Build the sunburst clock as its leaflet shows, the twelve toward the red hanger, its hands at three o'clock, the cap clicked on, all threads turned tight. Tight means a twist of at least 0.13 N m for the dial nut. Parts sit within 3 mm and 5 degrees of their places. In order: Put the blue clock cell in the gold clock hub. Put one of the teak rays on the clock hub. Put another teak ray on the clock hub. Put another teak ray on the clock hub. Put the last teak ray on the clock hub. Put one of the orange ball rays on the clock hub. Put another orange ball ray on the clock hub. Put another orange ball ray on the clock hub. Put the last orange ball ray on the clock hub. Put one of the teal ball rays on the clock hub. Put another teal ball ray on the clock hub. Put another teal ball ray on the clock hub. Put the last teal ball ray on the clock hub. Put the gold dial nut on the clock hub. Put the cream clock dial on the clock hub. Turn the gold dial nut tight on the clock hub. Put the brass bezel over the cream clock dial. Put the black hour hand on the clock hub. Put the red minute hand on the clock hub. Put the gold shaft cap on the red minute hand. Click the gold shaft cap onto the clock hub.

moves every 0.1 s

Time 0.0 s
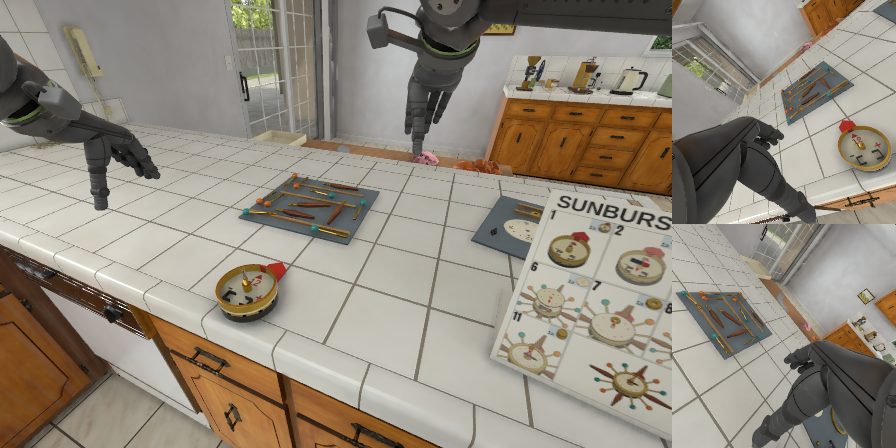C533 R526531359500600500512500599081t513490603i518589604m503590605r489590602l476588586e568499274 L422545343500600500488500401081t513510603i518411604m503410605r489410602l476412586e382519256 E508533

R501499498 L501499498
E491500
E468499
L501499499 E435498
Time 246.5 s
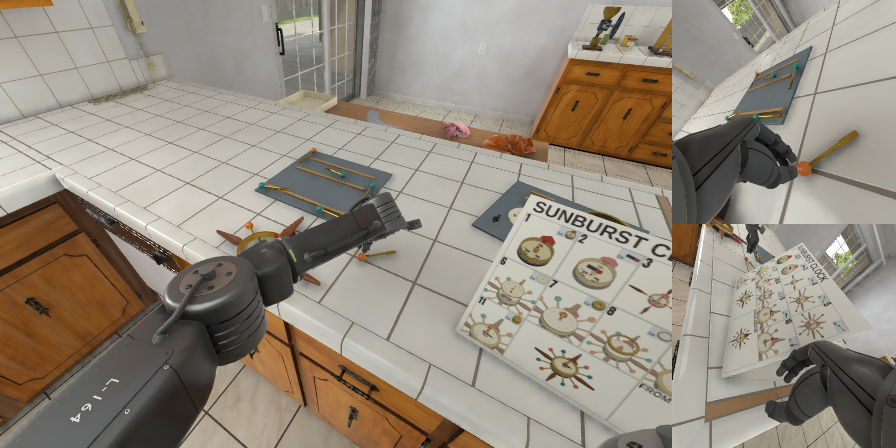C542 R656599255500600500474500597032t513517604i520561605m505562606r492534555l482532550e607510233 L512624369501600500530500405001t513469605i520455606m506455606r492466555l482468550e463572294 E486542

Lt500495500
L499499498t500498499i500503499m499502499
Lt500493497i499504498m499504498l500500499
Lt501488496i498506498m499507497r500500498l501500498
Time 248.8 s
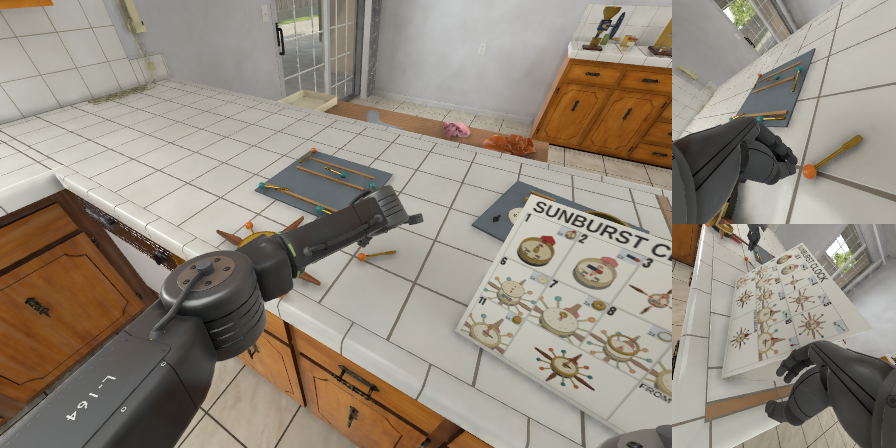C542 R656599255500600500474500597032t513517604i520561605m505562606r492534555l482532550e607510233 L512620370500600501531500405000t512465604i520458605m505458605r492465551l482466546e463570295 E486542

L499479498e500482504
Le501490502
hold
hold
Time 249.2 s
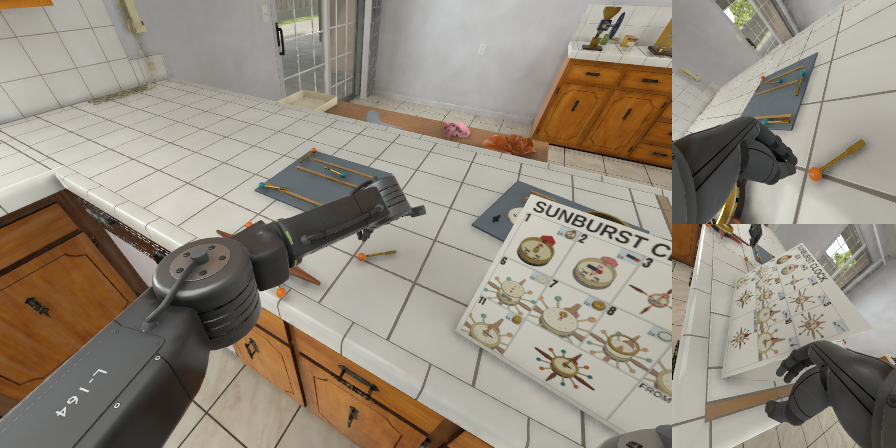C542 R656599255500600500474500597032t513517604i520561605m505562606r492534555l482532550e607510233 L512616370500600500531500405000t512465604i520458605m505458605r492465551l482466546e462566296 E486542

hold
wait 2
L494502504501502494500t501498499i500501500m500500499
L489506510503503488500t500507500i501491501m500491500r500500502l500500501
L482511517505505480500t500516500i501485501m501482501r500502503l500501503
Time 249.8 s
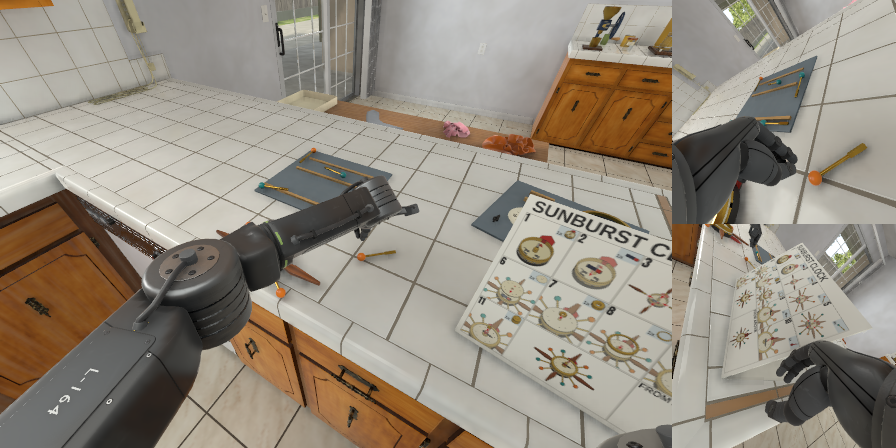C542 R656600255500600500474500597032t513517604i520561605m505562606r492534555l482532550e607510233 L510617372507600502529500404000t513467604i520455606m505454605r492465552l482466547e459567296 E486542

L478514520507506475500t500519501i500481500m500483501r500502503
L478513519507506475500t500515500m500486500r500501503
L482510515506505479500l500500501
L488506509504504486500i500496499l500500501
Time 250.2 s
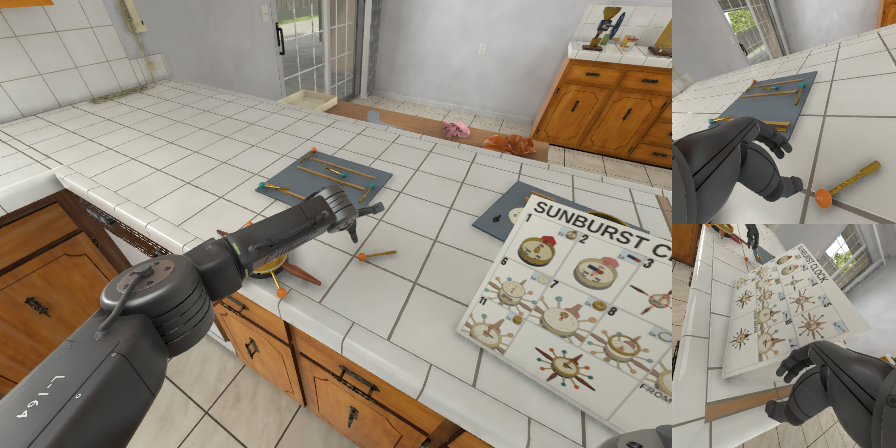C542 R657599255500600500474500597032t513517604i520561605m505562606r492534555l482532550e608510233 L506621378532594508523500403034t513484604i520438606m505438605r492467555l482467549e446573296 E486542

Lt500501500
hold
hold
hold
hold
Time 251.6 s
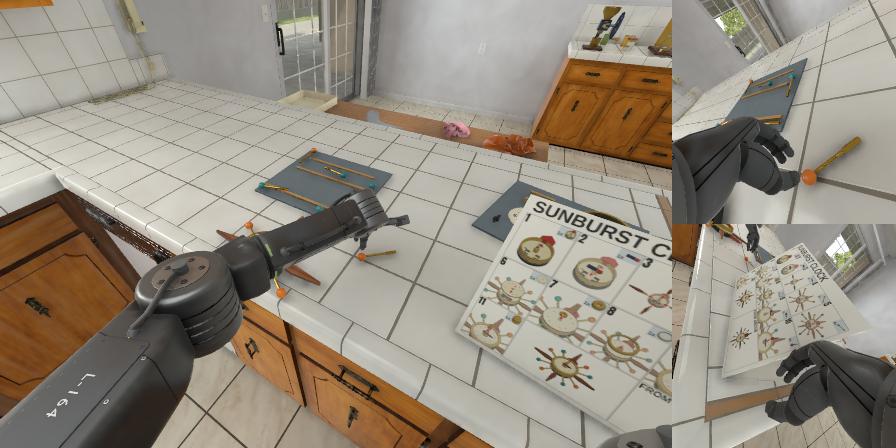C542 R656600255500600500474500597032t513517604i520561605m505562606r492534555l482532550e607510233 L511623371507600502522500402016t513475605i520447605m505447605r492467555l482467550e457571296 E486542

L506507491t500495500i500505500m500505500
L503511494t500495500i500505500m500505500
L500513497t500495500i500506500m500505500
L500512498t500495500i500506500m500505500
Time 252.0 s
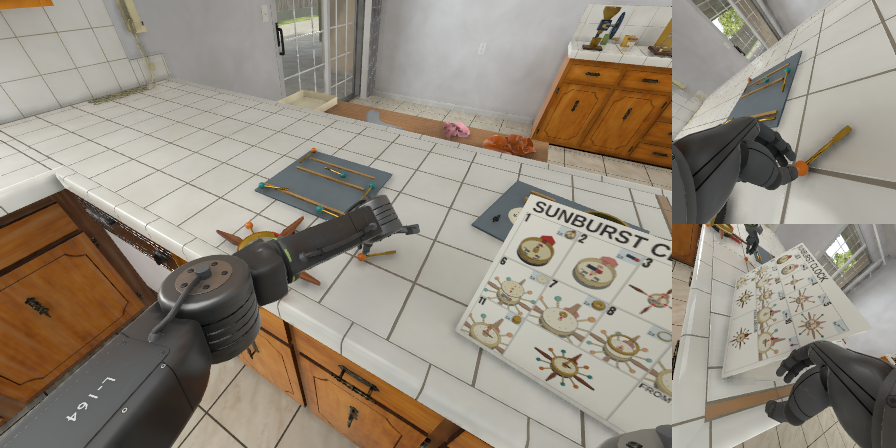C542 R656599255500600500474500597032t513517604i520561605m505562606r492534555l482532550e607510233 L513626369500600500522500402004t513470605i520453606m505453605r492467555l482467550e462572295 E486542

L499508498t500495500i500505500m500505500
L499504499t500495500m500504500
Lt500496499i499503499m500502499
Lt501490497i498506498m499505498r500499499l500500499
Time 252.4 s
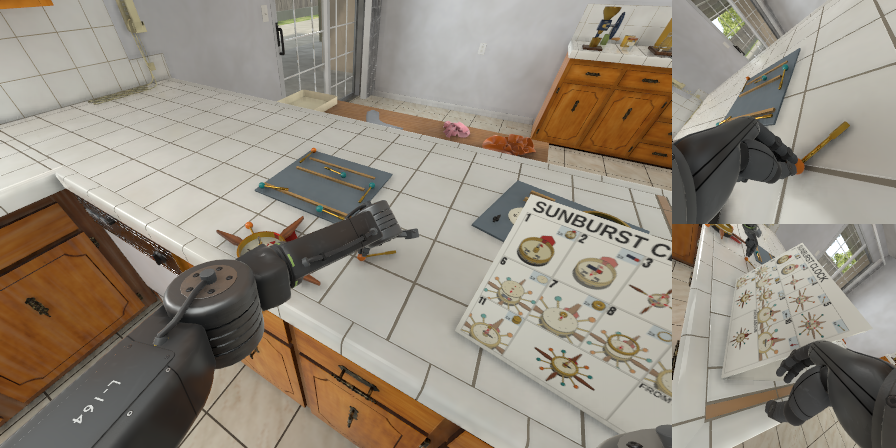C542 R656599255500600500474500597032t513517604i520561605m505562606r492534555l482532550e607510233 L513629369500600500522500402000t513466605i521457606m506457606r492467555l482467550e463573294 E486542

Lt501488495i498506497m499506497r500500498l500500498
L499499498t501492497i499504498m500504498r500500497l501500498
Lt500496499i499502499m500502499l501500498
Lr500500498l501500498
Lr500499498
Ll500499499
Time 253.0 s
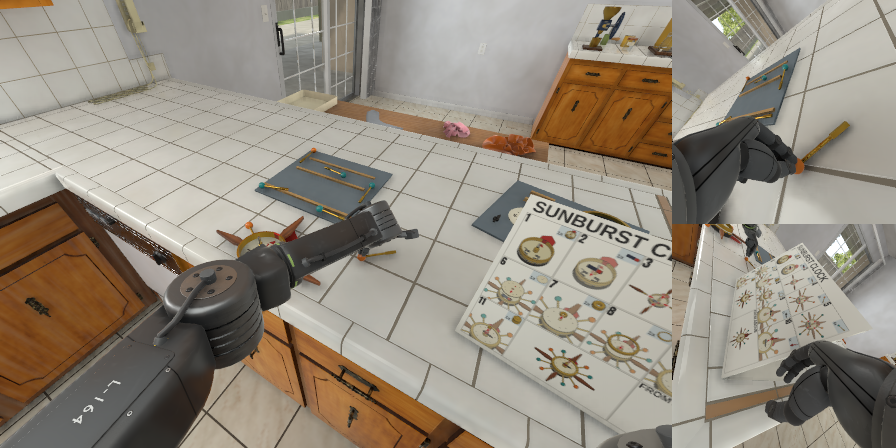C542 R656599255500600500474500597032t513517604i520561605m505562606r492534555l482532550e607510233 L513629369500600500522500402000t513464605i520458605m505458605r492466551l483467547e462573294 E486542

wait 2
Lr499500500
hold
L499500499
L499502499r500500501
L499503498
L499504498
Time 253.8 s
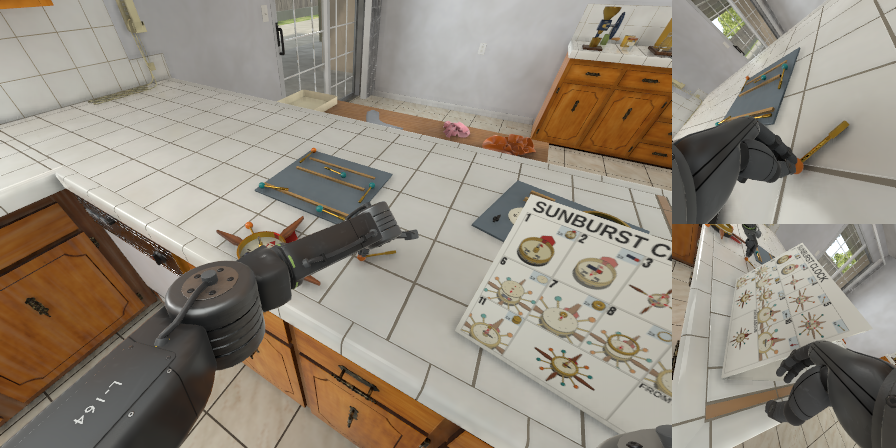C542 R656599255500600500474500597032t513517604i520561605m505562606r492534555l482532550e607510233 L513629369500600500522500402000t513464605i520458605m505458605r492466552l482466546e463573294 E486542

L499505498
L499505499
L499504499
hold
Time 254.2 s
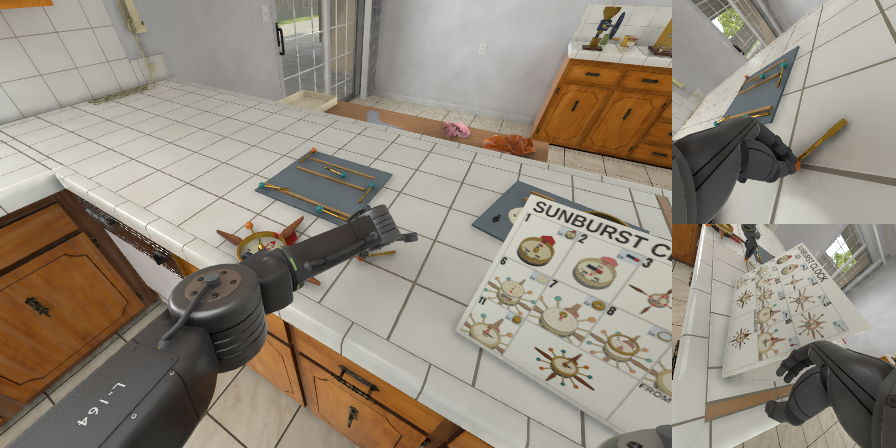C542 R656599255500600500474500597032t513517604i520561605m505562606r492534555l482532550e607510233 L513631370500600500522500402000t513464605i520458605m505458605r492466552l482466546e463574294 E486542

hold
L499499499
hold
hold
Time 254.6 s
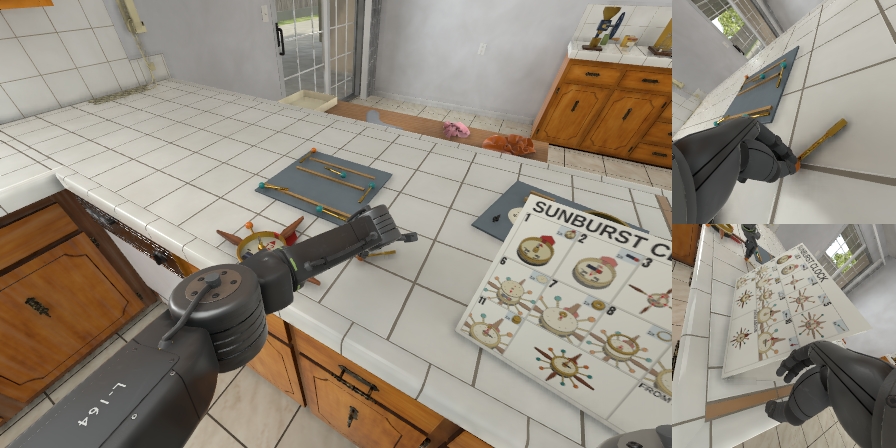C542 R656599255500600500474500597032t513517604i520561605m505562606r492534555l482532550e607510233 L513631370500600500522500402000t512464605i520458605m505459605r492466552l482466546e463574294 E486542

hold
hold
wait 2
Lt501496498m500501499
hold
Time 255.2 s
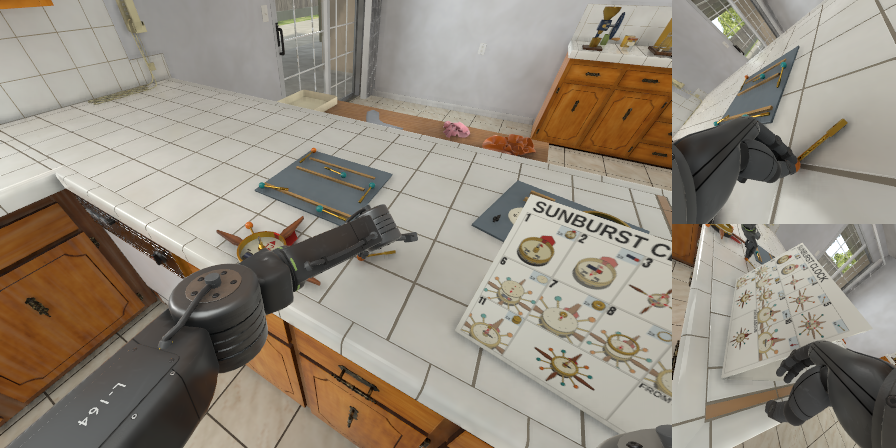C542 R656599255500600500474500597032t513517604i520561605m505562606r492534555l482532550e607510233 L513631370500600500522500402000t513464604i520458605m505458605r492466552l482466546e463574294 E486542

hold
L499499499
L498499500t500495499m500502500r500499499
hold
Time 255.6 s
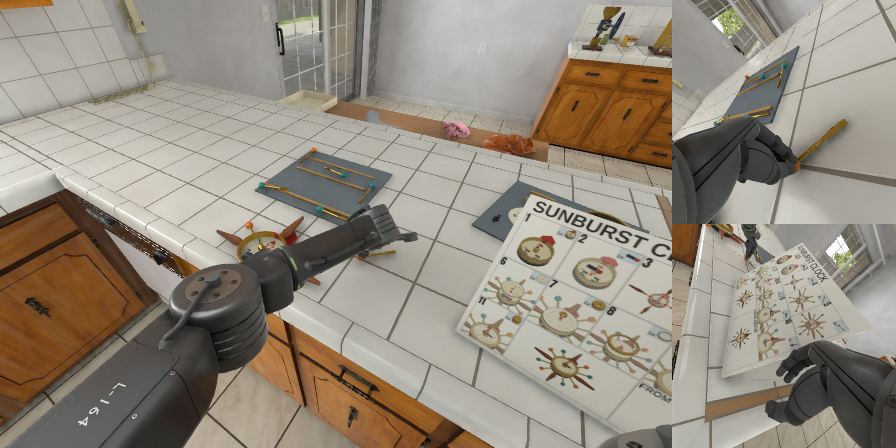C542 R656599255500600500474500597032t513517604i520561605m505562606r492534555l482532550e607510233 L513631370500600500522500402000t513465604i520458605m505458605r492466551l482466546e464574294 E486542

hold
Lm500502499
Lt501496498m500501499
Lt501497498
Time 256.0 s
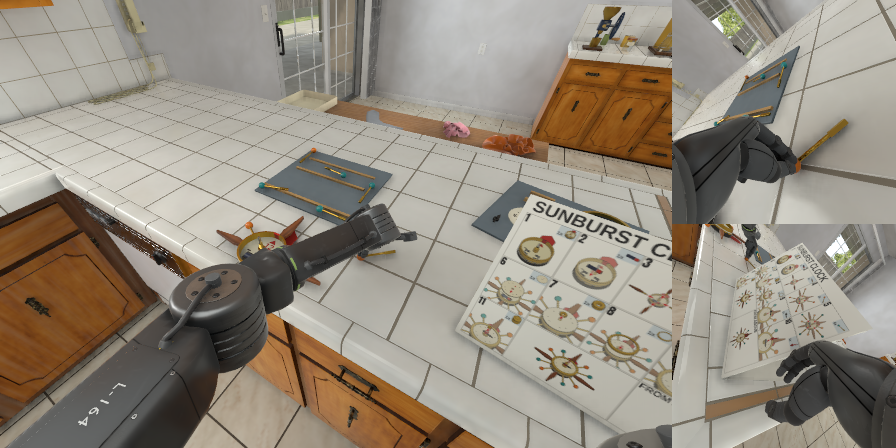C542 R656599255500600500474500597032t513517604i520561605m505562606r492534555l482532550e607510233 L513631370500600500522500402000t513464605i520458605m505458605r492465551l482466546e464574294 E486542

Lt501496498r500500501
hold
L499497498r500501500
L499488498r500500499
L500478499
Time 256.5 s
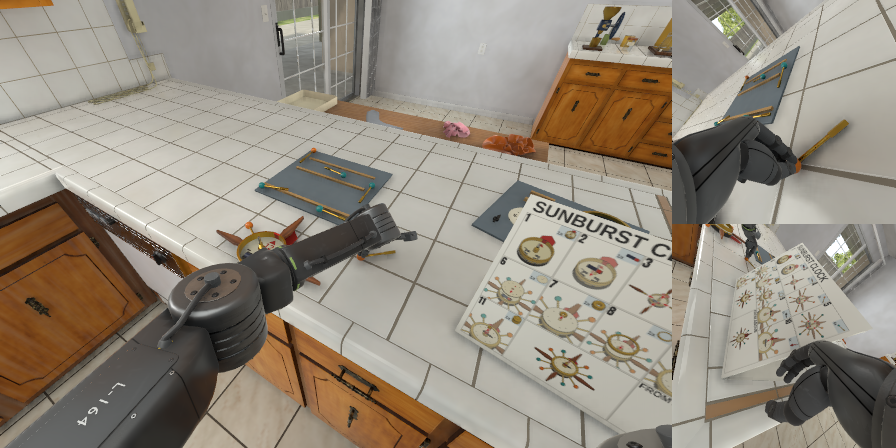C542 R656599255500600500474500597032t513517604i520561605m505562606r492534555l482532550e607510233 L513630370500600500522500402000t513465604i520458605m505458605r492466551l482466546e463574294 E486542

L499472499
L499473498
L499480498
Lm500502499
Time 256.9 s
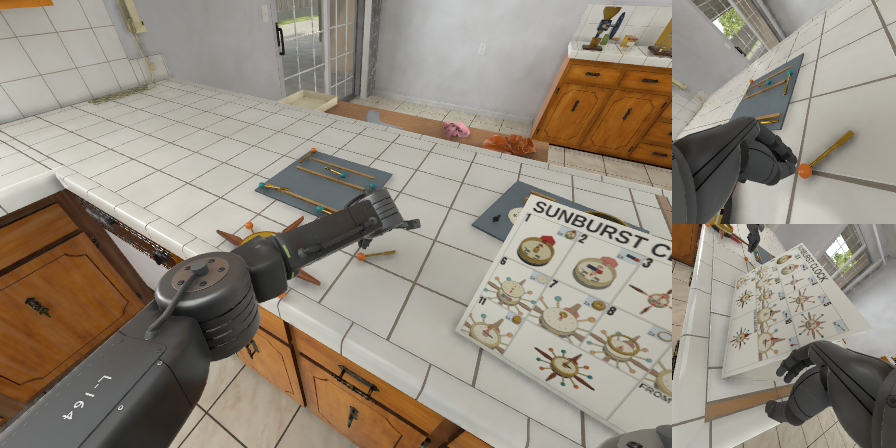C542 R656599255500600500474500597032t513517604i520561605m505562606r492534555l482532550e607510233 L513622370500600500522500402000t513465604i520458605m505458605r492465551l482466546e461570295 E486542

hold
hold
hold
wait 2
L494500504501500494500t500496499m499501500
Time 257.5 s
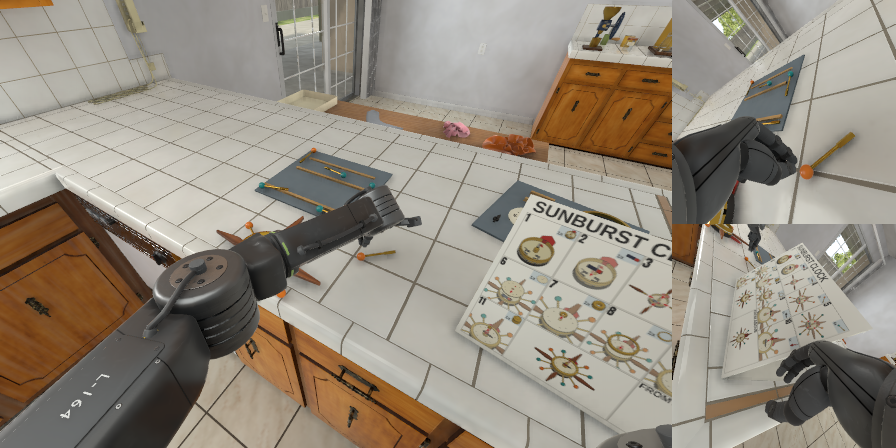C542 R656599255500600500474500597032t513517604i520561605m505562606r492534555l482532550e607510233 L513621370500600500522500402000t513465604i520458605m506458605r492465551l482466546e461570295 E486542

L488501509503500488500t500504500i501495501m500494501r500500501l500500501
L481502516504500480500t500514501i501487501m500485501r500500502l500501502
L476502520506500475500t500519500i501481500m500480501l500501503
L477501519506499475500i500486500m500484500r500500502e461511501
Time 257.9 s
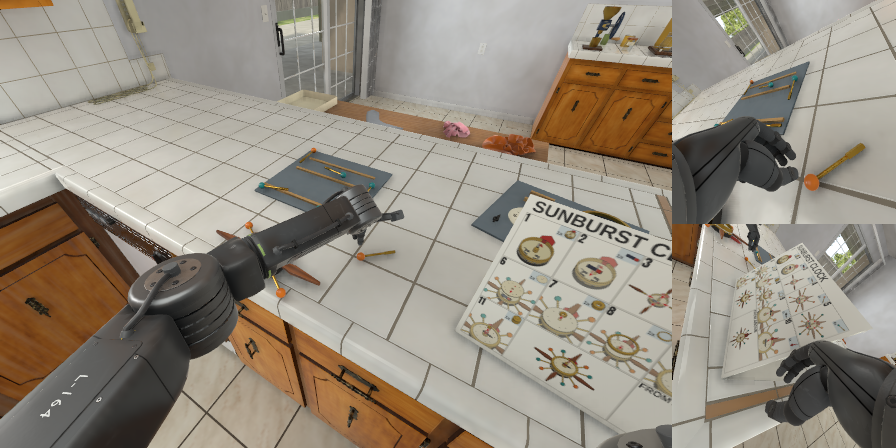C542 R656599255500600500474500597032t513517604i520561605m505562606r492534555l482532550e607510233 L509622375518598504522500402015t513475605i521448606m505446606r492465552l482467548e451573296 E486542

L480500515505499479500i499489499r500500502e468507500
L488500509503500486500t500504500l500500501
hold
Li500499500r500501501
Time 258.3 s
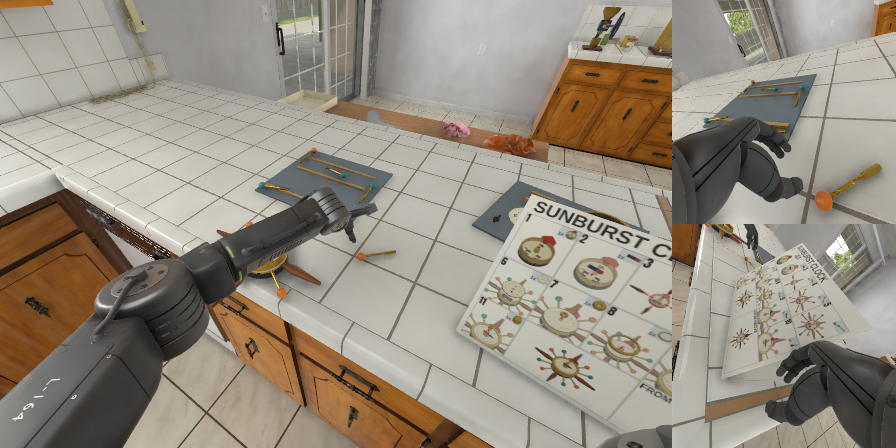C542 R657599255500600500474500597032t513517604i520561605m505562606r492534555l482532550e608510233 L505622379536593508522500402034t513484604i520437605m505437605r492465554l482467550e443575296 E486542

hold
hold
hold
hold
L503499495499500504500t500495500i500505500m500505500
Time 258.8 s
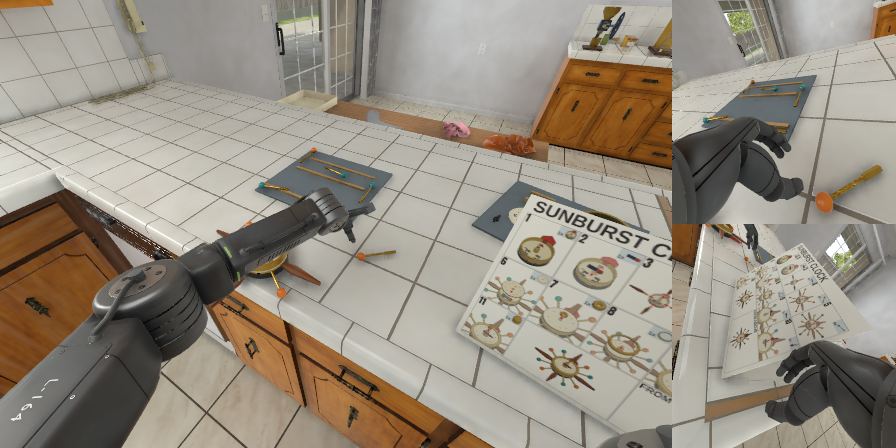C542 R656599255500600500474500597032t513517604i520561605m505562606r492534555l482532550e608510233 L505622379536593508522500402035t513484604i520437605m505437605r492466555l482467550e443575296 E486542

L507500491498500509500
L512500487497500514500t500495500i500505500m500506500
L514500483496500518500t500496500i500505500m500506500
L516500481496500520500t500496500i500505500m500506500
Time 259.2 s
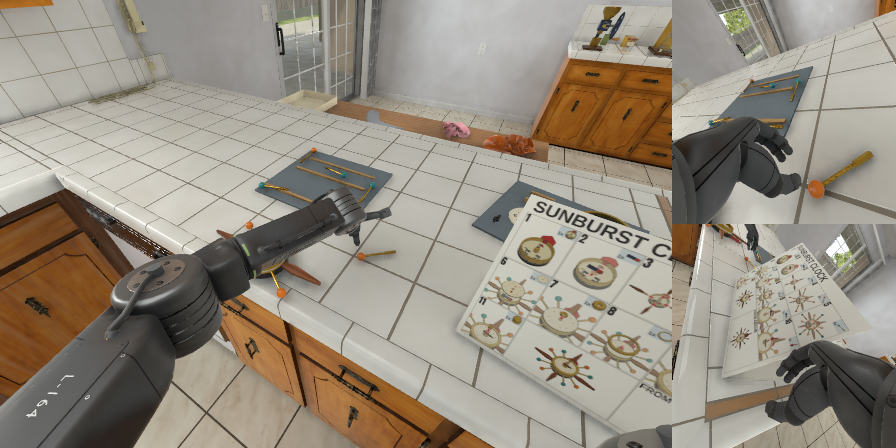C542 R657599255500600500474500597032t513517604i520561605m505562606r492534555l482532550e608510233 L508623375522598504522500402022t513479604i520444605m505445606r492466555l482467550e448573296 E486542

L516500481496500521500t500496500i500505500m500506500
L514502484497500518500t500496500i500505500m500506500
L510504487497500514500t500496500i500505500m500506500
L506507491498500509500t500496500i500505500m500506500
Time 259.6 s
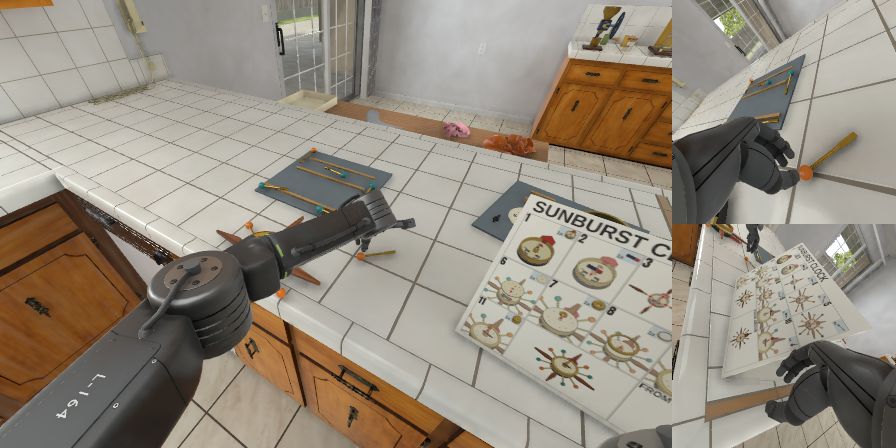C542 R656599255500600500474500597032t513517604i520561605m505562606r492534555l482532550e607510233 L512624371503600500522500402011t513474605i520450605m505452606r492466555l482467550e459571296 E486542

L503511494t500495500i500505500m500506500
L500513497t500495500i500506500m500506500
L499513498t500495500i500506500
Lt500495500i500505500
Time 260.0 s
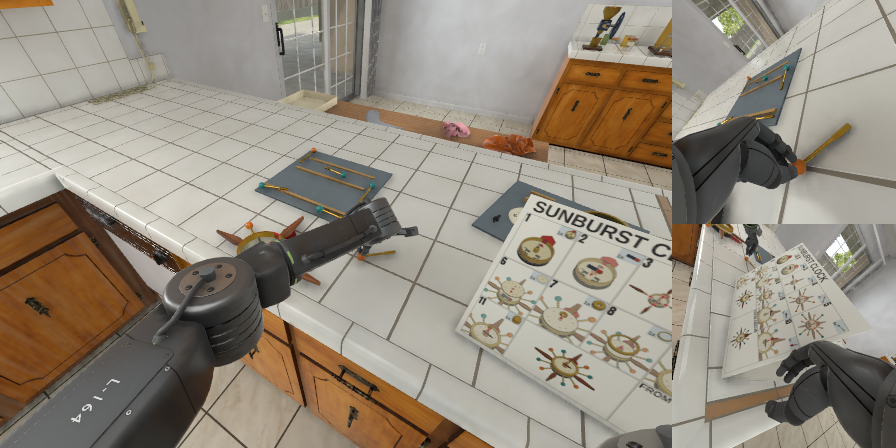C542 R656599255500600500474500597032t513517604i520561605m505562606r492534555l482532550e607510233 L512628370500600499522499402000t513469605i520456606m505458606r492466555l482467550e463572294 E486542

L499504498t500495500
Lt500495500
Lt500495498i499504499m500502498
L499499499t500493497i499504498m500503497r500500499l500500499
Lt500498499i499502499m500501499r500500498
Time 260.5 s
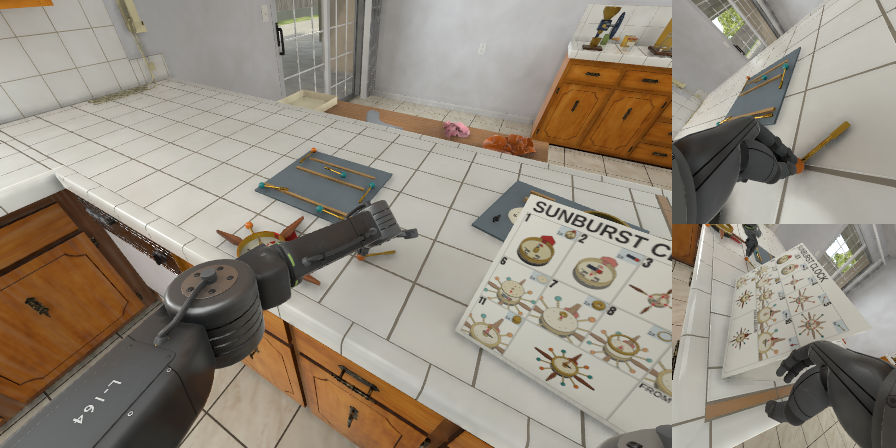C542 R656599255500600500474500597032t513517604i520561605m505562606r492534555l482532550e607510233 L512629370500600500522500402000t513465604i520458605m506459605r492466555l482467550e463573294 E486542

Lt500495498i499502499m499502499l500500498
Lr500500498
Lt500495499l501499498
Lm500502499r500499498
hold
Ll500500499
L499500498
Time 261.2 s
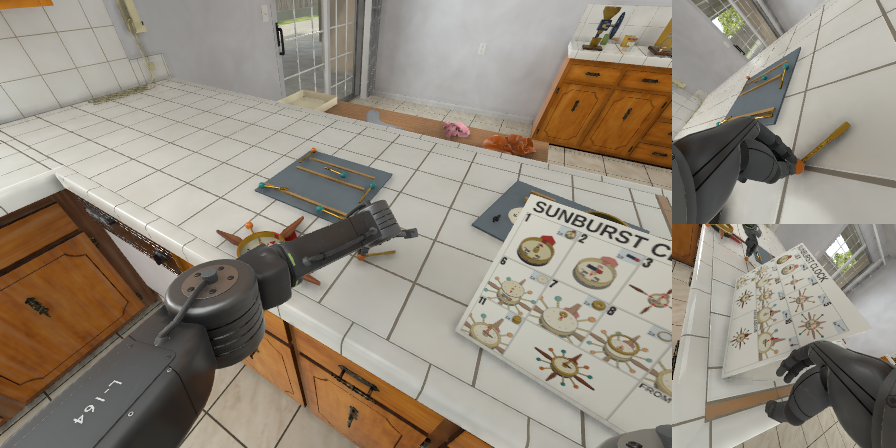C542 R656599255500600500474500597032t513517604i520561605m505562606r492534555l482532550e607510233 L512629370500600500522500402000t513465605i520458605m505458605r492466551l482466546e463573294 E486542

L499502498
L499504498
L499504499
L499504499
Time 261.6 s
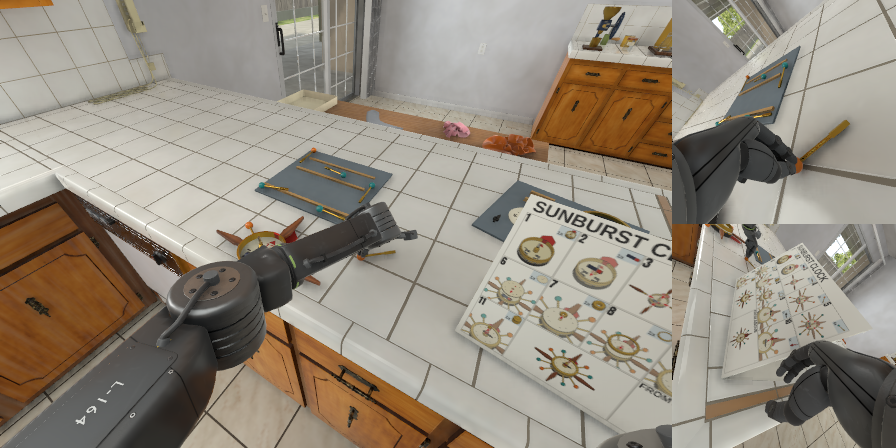C542 R656599255500600500474500597032t513517604i520561605m505562606r492534555l482532550e607510233 L512630370500600500522500402000t513465605i520458605m505458605r492466551l482466546e463573294 E486542

L499504498
L499504498
hold
hold
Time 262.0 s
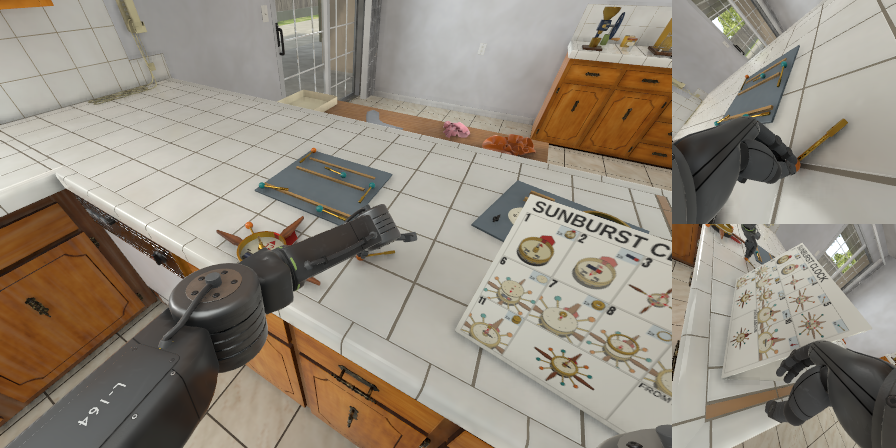C542 R656599255500600500474500597032t513517604i520561605m505562606r492534555l482532550e607510234 L512631370500600500522500402000t513465605i520458605m505459605r492466551l482466546e463574294 E486542

L499499499
hold
hold
hold
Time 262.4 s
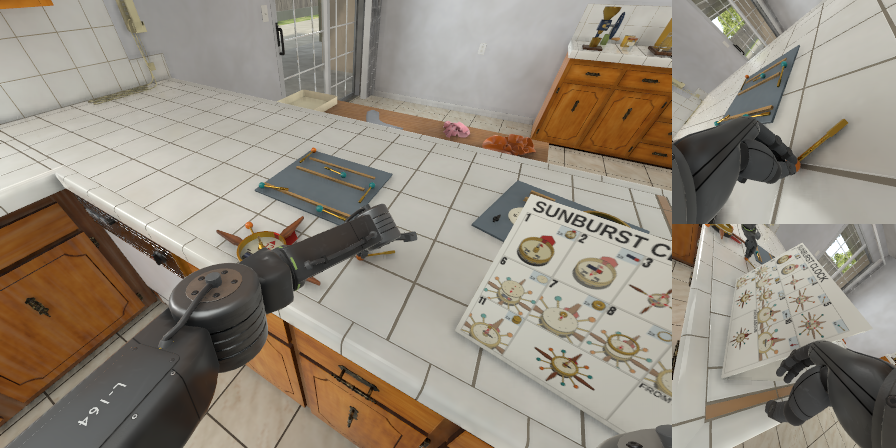C542 R656599255500600500474500597032t513517604i520561605m505562606r492534555l482532550e607510233 L512631370500600500522500402000t513465605i520458605m505459605r492466551l482466546e464574294 E486542

hold
hold
L499499499
L498499500
hold
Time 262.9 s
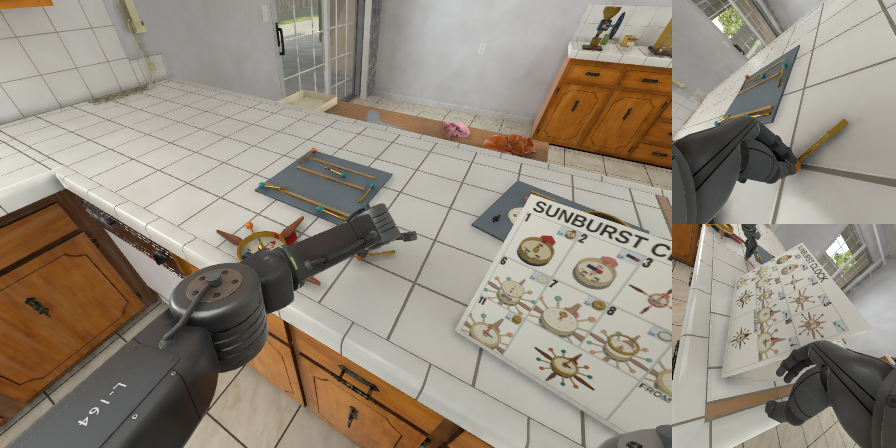C542 R656599255500600500474500597032t513517604i520561605m505562606r492534555l482532550e607510233 L512631370500600500522500402000t513465605i520458605m505459605r492466551l482466546e464574294 E486542

Le502504498
hold
hold
hold
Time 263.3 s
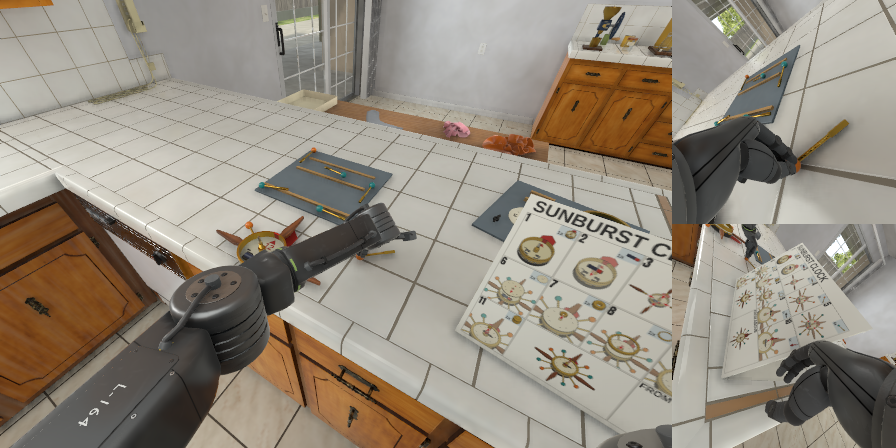C542 R656599255500600500474500597032t513517604i520561605m505562606r492534555l482532550e607510233 L512631370500600500522500402000t513465605i520458605m505459605r492466551l482466546e464575293 E486542

hold
hold
hold
L499498499
L499489499
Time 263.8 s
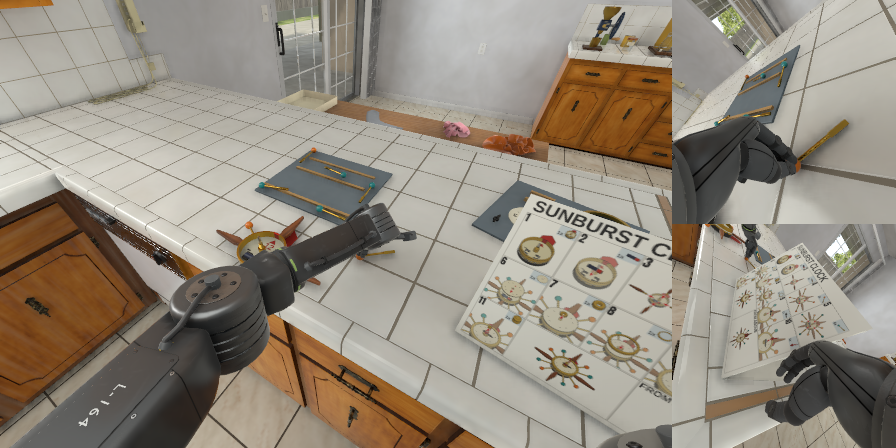C542 R656599255500600500474500597032t513517604i520561605m505562606r492534555l482532550e607510233 L512631370500600500522500402000t513465605i520458605m505459605r492466551l482466546e464575293 E486542

L499480499
L499472498
L499471498
L499479498
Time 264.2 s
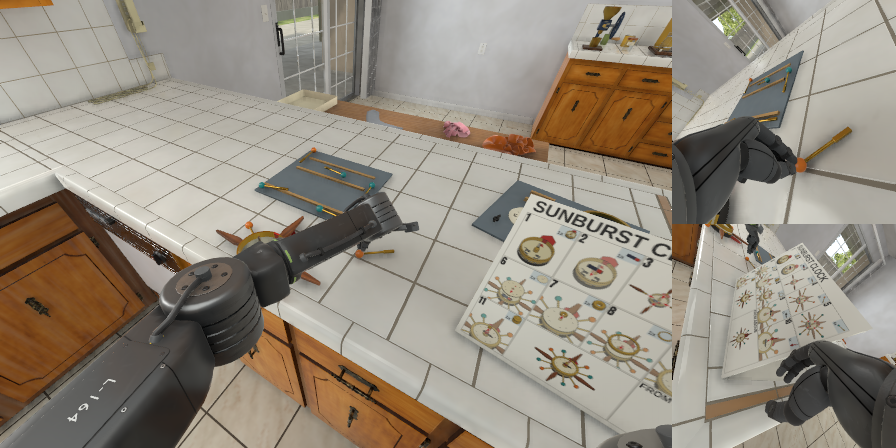C542 R656599255500600500474500597032t513517604i520561605m505562606r492534555l482532550e607510233 L512624370500600500522500402000t513465605i520458605m505459605r492466551l482466546e462572295 E486542

hold
hold
hold
hold
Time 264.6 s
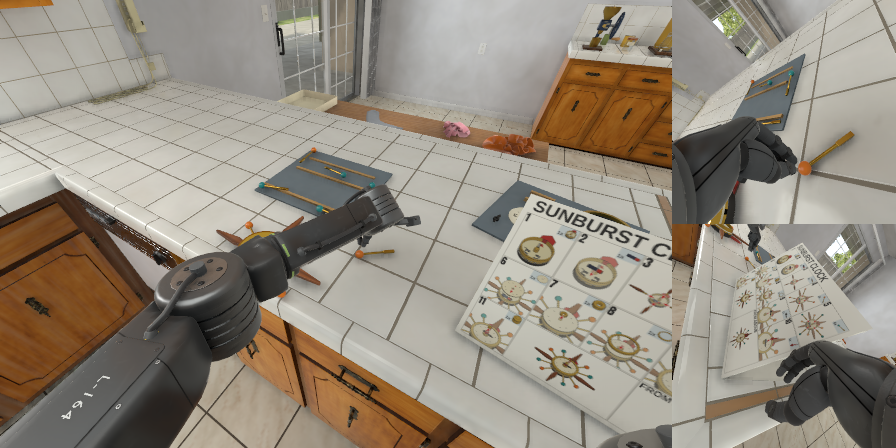C542 R656599255500600500474500597032t513517604i520561605m505562606r492534555l482532550e607510233 L512621370500600500522500402000t513465605i520458605m505459605r492466551l482466546e461571295 E486542

L499499499501500500500
hold
hold
L499499498
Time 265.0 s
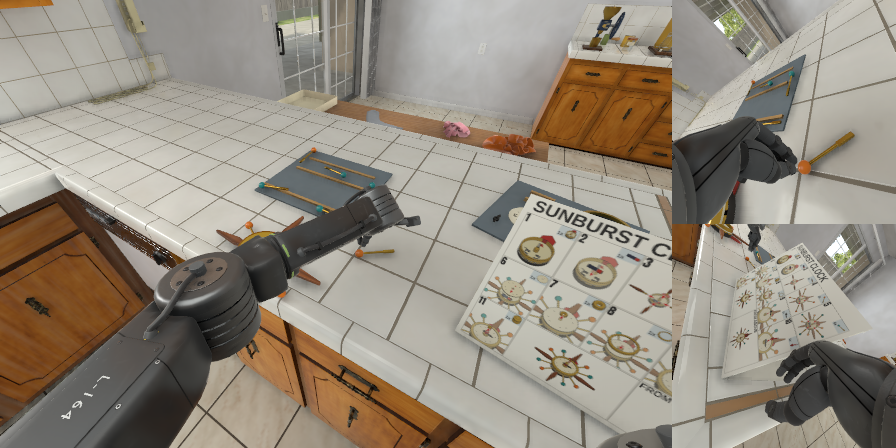C542 R656599255500600500474500597032t513517604i520561605m505562606r492534555l482532550e607510233 L512621370500600500522500402000t513465605i520458605m505459605r492466551l482466546e461571295 E486542

hold
hold
hold
hold
hold
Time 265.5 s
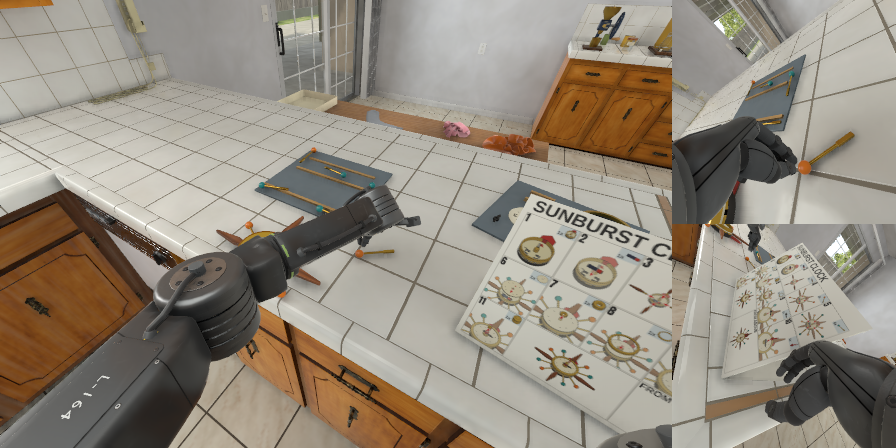C542 R656599255500600500474500597032t513517604i520561605m505562606r492534555l482532550e607510233 L512621370500600500522500402000t513465605i520458605m505459605r492466551l482466546e461571295 E486542

L494500504501500494500t500496498
L489500509503500487500t500503500i501496501m500495501r500500501l500500501
L481501516504500479500t500513500i502486501m500487500r500500502l500501502
L477502519505500474500t500519500i501483500m500483500r499499503l500501503e457511502
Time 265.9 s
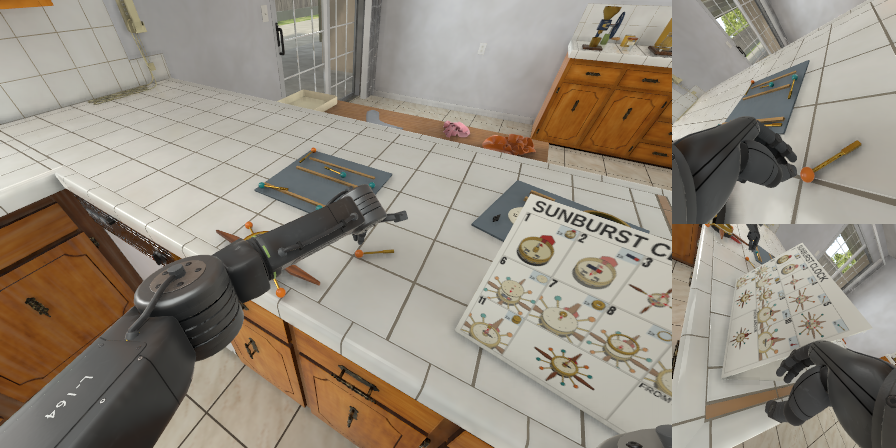C542 R656599255500600500474500597032t513517604i520561605m505562606r492534555l482532550e607510233 L509621374514599503522500402007t513471605i521451606m505451605r492466552l482467548e455573296 E486542

L477501519505500475500t500517500i500484500m500483500r500500502e460507501
L481501515505500479500i499489499r500500502e468505500
L488500509503500486500m500494500l500500501
hold
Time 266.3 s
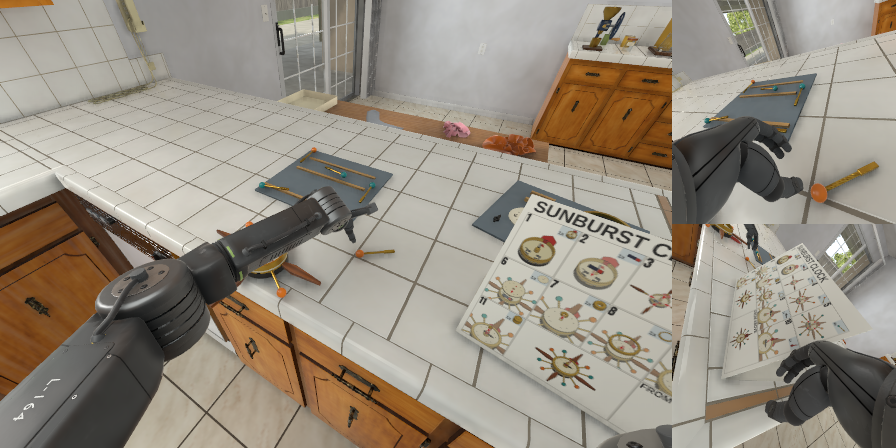C542 R657599255500600500474500597032t513517604i520561605m505562606r492534555l482532550e608510233 L505622379535593508522500402034t513484604i520438605m505437605r492466555l482467550e444575296 E486542

Lr500501501
hold
hold
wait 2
L504507490500499500500
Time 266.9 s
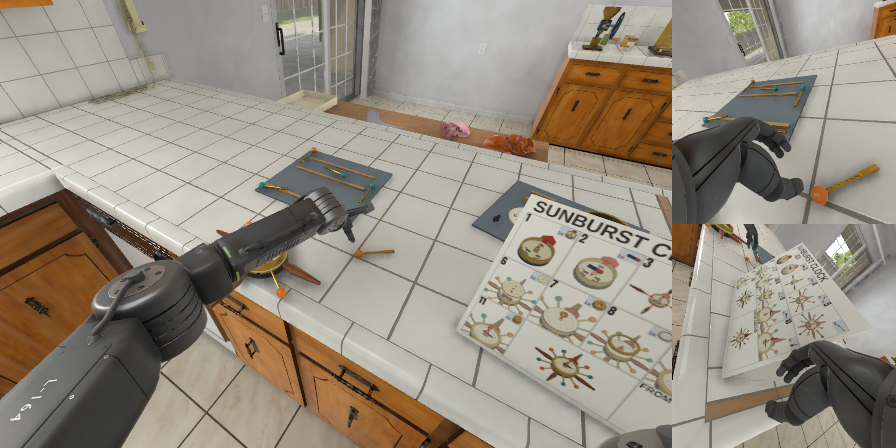C542 R656599255500600500474500597032t513517604i520561605m505562606r492534555l482532550e608510233 L504622379537593508522500402035t513485604i520437605m505437605r492466556l482467550e443575296 E486542

L509516483
L513524480500498500500
L513527482
L512526488
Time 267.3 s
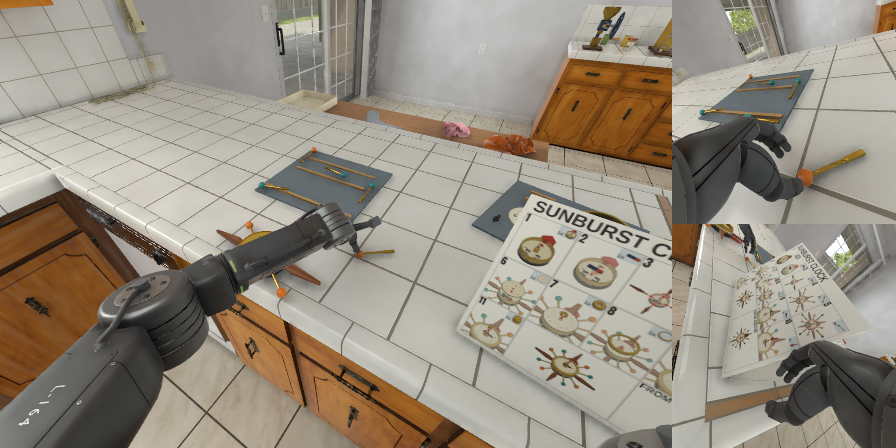C542 R657599255500600500474500597032t513517604i520561605m505562606r492534555l482532550e608510233 L507627375537593509523500403035t513485604i520437605m505437605r492466556l482467550e443579294 E486542

L510522494
L506514498
hold
hold
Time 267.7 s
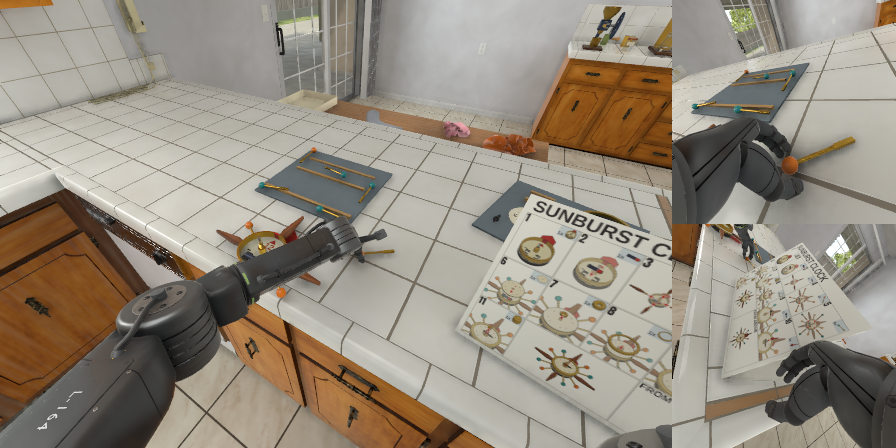C542 R656599255500600500474500597032t513517604i520561605m505562606r492534555l482532550e607510233 L511634373537593509524500403035t513485604i520437605m505437605r492466556l482467550e446582293 E486542

hold
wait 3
Lt500495500i500504500m500505500
hold
Lt500495500i500504500m500505500
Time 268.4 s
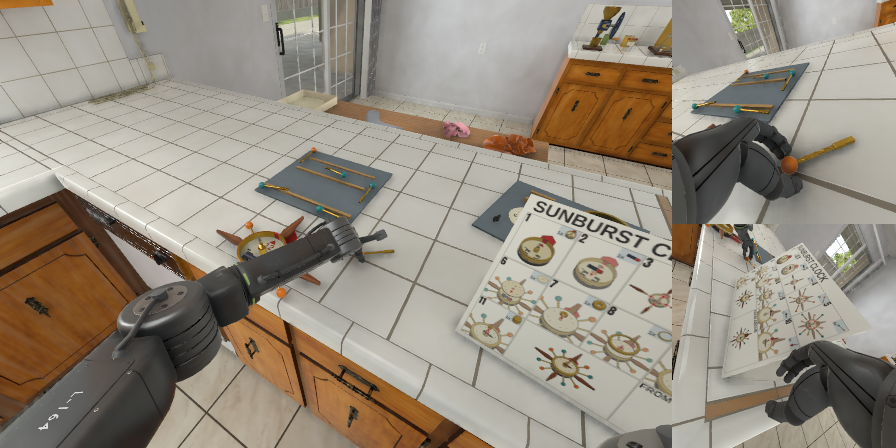C542 R656599255500600500474500597032t513517604i520561605m505562606r492534555l482532550e607510233 L511634373537593509524500403029t513482605i520440605m505440605r492466556l482467550e446582293 E486542

Lt500495500i500504500m500505500
Lt500496500i500504500m500505500
Lt500496500i500504500m500505500
Lt500496500i500504500m500505500
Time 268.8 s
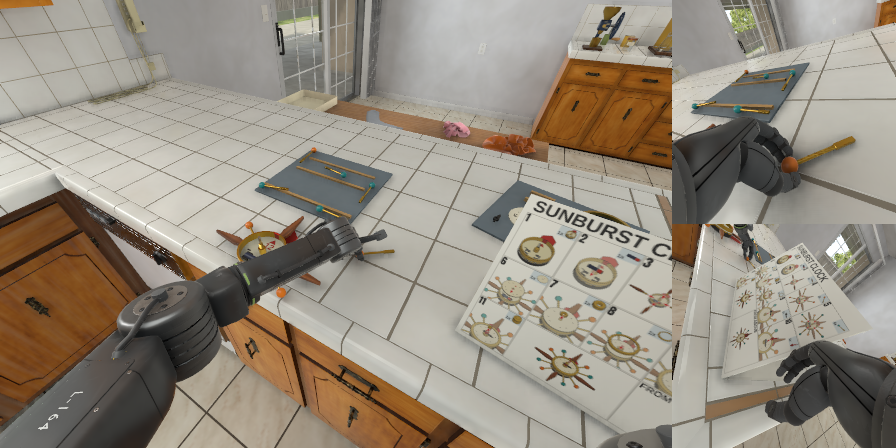C542 R656599255500600500474500597032t513517604i520561605m505562606r492534555l482532550e607510233 L511634373537593509524500403020t513477605i520444605m505445605r492466556l482467550e446582293 E486542

Lt500501500i500504500m500501500
Lt500501500i500504500
Li500505500
Li500503500
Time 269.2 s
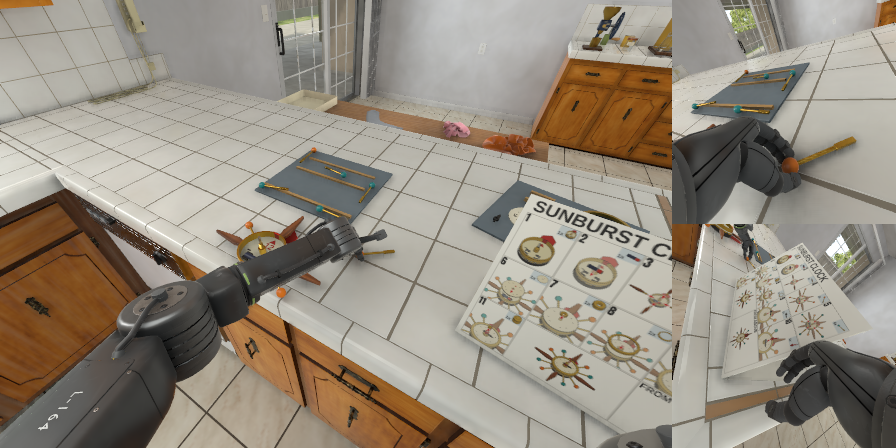C542 R656599255500600500474500597032t513517604i520561605m505562606r492534555l482532550e608510233 L511634373537593509524500403019t513478605i520448605m505446606r492466556l482467550e446582293 E486542

Lt500492498i499502499m500504499r500500499
Lt501487497i499503499m500506498r500500497l501500498
Lt501489498i499502499m500504499
Lt501489497i499504498m500505498
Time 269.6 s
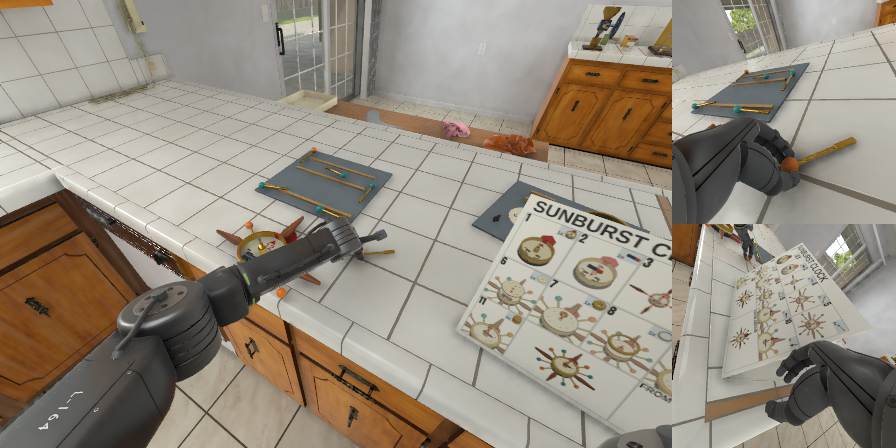C542 R656599255500600500474500597032t513517604i520561605m505562606r492534555l482532550e607510233 L511634373537593509524500403016t513476604i520448605m505447605r492466553l482467548e446582293 E486542

Lt501488497i499506498r500500498l501500498
Lm500506497r500500498
Lr500500498l500500498
Lr500500498l500500498
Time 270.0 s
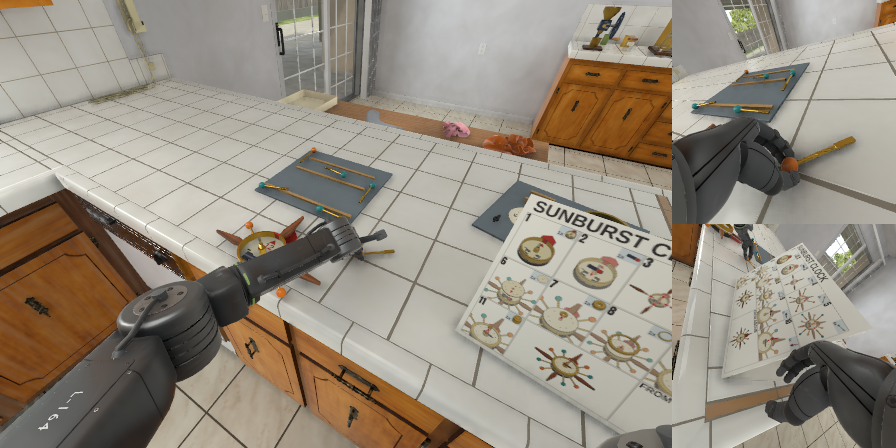C542 R656599255500600500474500597032t513517604i520561605m505562606r492534555l482532550e607510233 L511634373536593509524500403015t513476604i520448605m505447605r492467551l483467546e446582293 E486542

Lr500500498
Ll501501500
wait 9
L499487499
L497474498
